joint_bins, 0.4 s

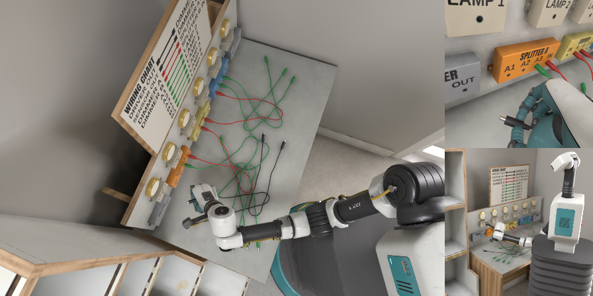R joints 19 -5 78 -43 -74 96, 547 -293 840, 38 2 -92, 11 -99 3, 1, tips 18 34 106, 19 56 108, 6 45 63, -10 43 56, -22 42 51. Torso joints 384. Base. Camera 403 -122 1985, 1 -29 -96, -99 15 -6

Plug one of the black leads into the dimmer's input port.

118 155 149 129 92 161 0 129 131 127 128 126 127 128 128 128 128 128 128 128 128 128 128 128 128 128
